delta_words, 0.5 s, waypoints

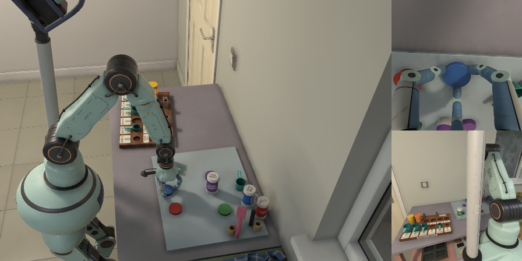R -71 1316 1079, 1 100 0, 28 0 96, 47, tips 0 -31 146, 27 16 146, -26 16 146. Base. Camera 1344, 3 67 74, 100 -4 0

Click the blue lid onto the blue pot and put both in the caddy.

R right 15 up 40 near 4 ccw 2 close 14t500528487i467480480m533480480 B500500500
